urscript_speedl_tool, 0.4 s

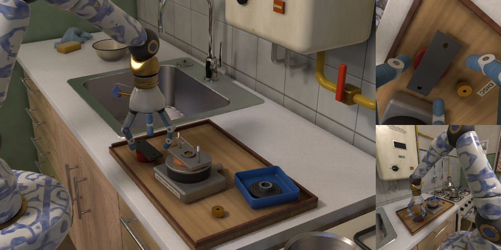R -108 596 1132, 0 100 0, 84 0 54, 78, tips 0 -47 147, 41 24 147, -41 24 146. Base. Camera 660, -1 44 90, 100 2 0

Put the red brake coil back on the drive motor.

speedl(in_tool([0.000, -0.001, 0.050, 0.00, 0.00, 0.00]), a=5)
rq_move(113)
set_thumb([0.000, 0.000, 0.000])
set_index([0.000, 0.000, 0.000])
set_middle([0.000, 0.000, 0.000])
set_base([0.000, 0.000, 0.000])
